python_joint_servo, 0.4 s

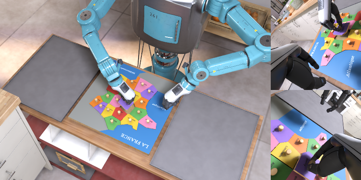R joints 82 12 -81 66 89 -62 -28, 550 12 69, -7 -11 -99, 21 97 -13, 2, tips 16 34 125, 16 58 126, 6 45 63. L joints 102 60 -106 114 66 -44 31, 515 217 121, 1 1 -100, -84 55 0, 14, tips 15 -26 124, 15 -67 125, 6 -44 74. Torso joints 264. Base. Camera 1258 395 1281, -52 -25 -81, -45 90 1
right.servo_j([1.432, 0.212, -1.422, 1.151, 1.545, -1.075, -0.492])
right.gripper.move(0.002)
right.move_thumb(0.016, 0.034, 0.125)
right.move_index(0.016, 0.058, 0.126)
right.move_middle(0.006, 0.045, 0.063)
left.servo_j([1.775, 1.047, -1.843, 1.991, 1.155, -0.764, 0.539])
left.gripper.move(0.014)
left.move_thumb(0.015, -0.026, 0.124)
left.move_index(0.015, -0.067, 0.125)
left.move_middle(0.006, -0.044, 0.074)
torso.move(0.264)
base.move(0.000, 0.000, 0.000)

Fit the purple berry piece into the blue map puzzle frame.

right.servo_j([1.408, 0.171, -1.418, 1.082, 1.547, -1.060, -0.559])
right.gripper.move(0.000)
right.move_thumb(0.016, 0.044, 0.122)
right.move_index(0.018, 0.048, 0.123)
left.servo_j([1.816, 1.359, -1.826, 2.030, 1.649, -0.771, -0.240])
left.gripper.move(0.015)
left.move_thumb(0.015, -0.027, 0.124)
left.move_middle(0.006, -0.044, 0.073)
